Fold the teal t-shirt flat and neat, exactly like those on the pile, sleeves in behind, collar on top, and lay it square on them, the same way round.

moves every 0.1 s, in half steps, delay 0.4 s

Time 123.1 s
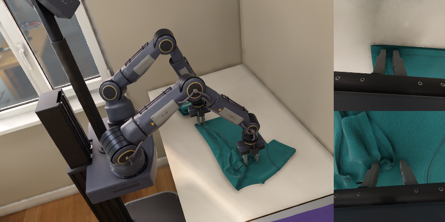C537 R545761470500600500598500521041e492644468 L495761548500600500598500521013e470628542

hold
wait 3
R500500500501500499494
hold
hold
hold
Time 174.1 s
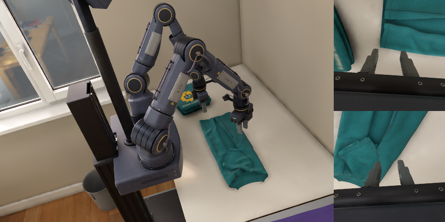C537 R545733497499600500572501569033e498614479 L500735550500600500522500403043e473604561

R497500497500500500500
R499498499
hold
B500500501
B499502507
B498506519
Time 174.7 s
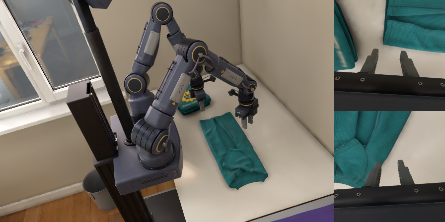C537 R549732500500600500574500567033e499616481 L499735551500600500521500402043e472603562

B496511534
L496500502500500500500 B495515547
B493518558
B492520567
L497498500 B491521572
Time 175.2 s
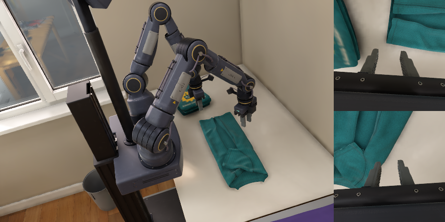C537 R547732509500600500571500571033e498616487 L494735556500600500526500403043e467603566

B491523576
B491523574
B491522573
B491520567
B493518558
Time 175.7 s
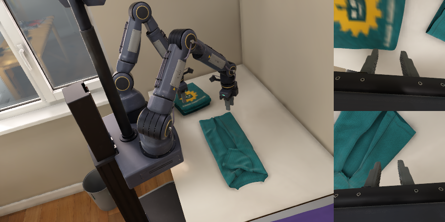C537 R531732547500600500551500586033e488616514 L468735581500600500549500413043e439603583

R501500496 B495515547
B496511535
B497506521
hold
hold
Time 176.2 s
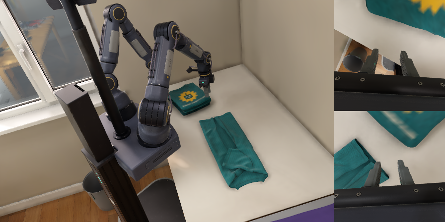C537 R507732579500600500530500595033e474616537 L438735597500600500567500426043e410603593

hold
hold
hold
hold
hold
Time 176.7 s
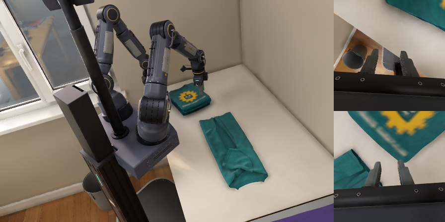C537 R503732583500600500527500596033e471616540 L433735599500600500570500429043e405603594

R508498494500488500503 L505498494500502500500
R518498489500474500500 L509498490
R525500487500470500500 L512500487500504500500
R522500487500470500500 L512500487
R522500487500468500500 L512498487500504500500
R522498487500468500500 L512498487
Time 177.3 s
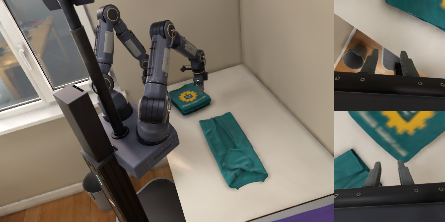C537 R504732583500600500521500598033e473616539 L434735598500600500569500428043e406603594

R522500487500468500500 L513500485500504500500
R522500487500468500500 L513500485
R519500488501468499500 L513498485500504500500
R519500488501470499500 L515498484500504500500
R519500488500470500500 L515498484500504500500
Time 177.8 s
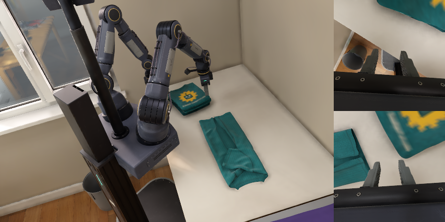C537 R510733580500600500492500600036e480616536 L437735595500600500567500426043e409603592

R521500486500468500500 L515498484501504499500
R521502486500466500500 L516500482
R518502486500468500500 L516500482500504500500
R516500488500468500500 L516498482
R516500488500468500503 L516498482500504500500
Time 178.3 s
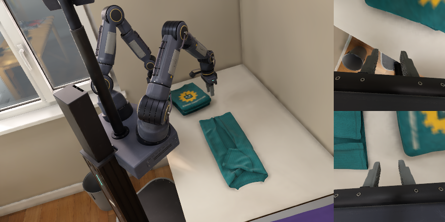C537 R516733577500600500464500593036e486617532 L441735592500600500565500424043e412604590

R518500486500466500500 L517498481500506500500
R519502485500466500500 L517500481500506500500
R518502483500466500500 L519500479500506500500
R516502485500466500500 L517498478500506500500
R516504485500468500500 L517498478500506500500
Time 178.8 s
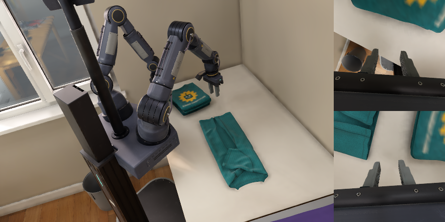C537 R521734574500600500437500578036e492617529 L446735587500600500562500422043e415604588

R516504485500468500500 L520500478500506500500
R516502485500468500500 L520500478500506500500
R515502486500466500500 L520498475
R515504486500466500500 L519498476501504499500
R513504485500466500500 L520498478501506499500
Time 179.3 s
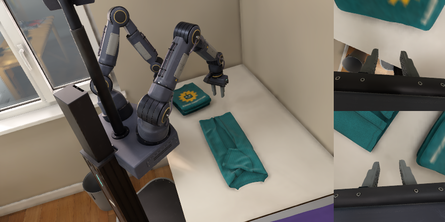C537 R526735570500600500416500555039e498619525 L451735582500600500557500418043e420605585

R512504487501466499500 L520500478500506500500
R511504488501466499500 L520500478500506500500
R509504487500468500500 L520500478500506500500
R508504488500466500503 L520498478500506500500
R507504490500466500500 L522498479500506500500
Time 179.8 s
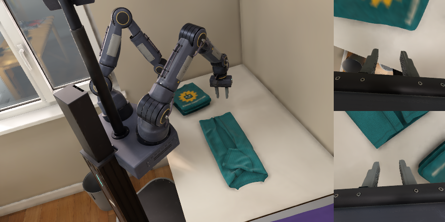C537 R530736567500600500404500526039e503620521 L457735576500600500553500415043e424606581

R505506491500468500500 L520500481500506500500
R505506491500468500500 L520502481499506499500
R504506490500466500500 L520502481499506499500
R504504490500466500500 L520502481500506500500
R505504491500466500500 L522504482
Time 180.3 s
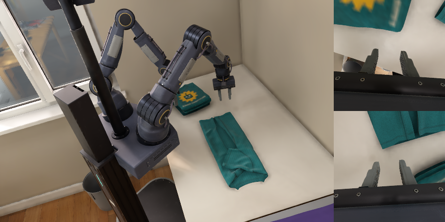C537 R533738564500600500400500495039e507621517 L463735570500600501549501413043e428607578

R505506491500466500500 L523504480500504500500
R504508493500466500500 L522506482500506500500
R501506493501466499500 L520506483500506500500
R501506493501466499500 L522506482501506499500
R502506491500466500500 L522506482500506497500
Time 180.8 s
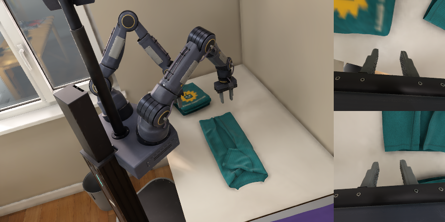C537 R535739562499600500406499465042e511623514 L469736566500600500545500411043e432610576

R503508494500466500500 L523508483499506499500
R503508494499468499500 L521508486500506500500
R498506496500468500500 L519508485500506500500
R498506496500468500500 L518508483500506500500
R500506494500468500500 L520508483500504500500
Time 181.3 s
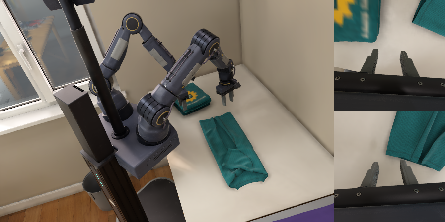C537 R536742560500600500422500437042e514626511 L475738561500600500539500408043e436613574

R498508496501468499500 L522508485500504500500
R498508496501468499500 L521508486500506500500
R496508496500466500500 L519510488500506500500
R497508497500468500500 L519512488500506497500
R498510496500468500500 L521514486500506497500
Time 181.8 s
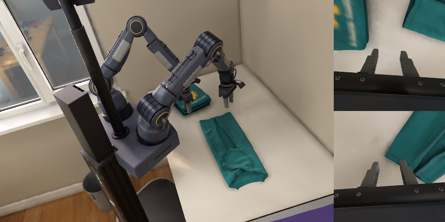C537 R537744559500600500444500417042e516628509 L481740557499600500535500406043e441617571

R498510496500468500503 L521514486
R497508497500468500500 L519514488500504500500
R497508497500468500500 L519514488500506500500e517526502
R497510497500470500500 L518516489500506500500
R497510497500470497500 L518518489500504500500
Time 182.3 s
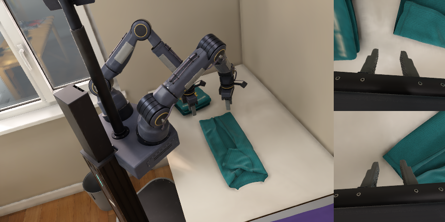C537 R536747558500600500471500404042e519631508 L487744553500600500530500405043e445621569

R496510499501470499500 L519518490500504500500
R493510499500468500500 L519518490500506500500
R496510499500468500500 L518518489
R496508499500472500500 L516516491499504499500
R496506499500482500500 L511508494
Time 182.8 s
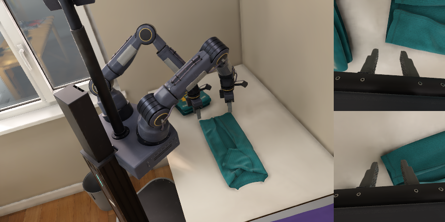C537 R536750557500600500500500400045e520633506 L493748550500600500526500403043e450628568

L501502499501502499500
R497498500
hold
hold
hold
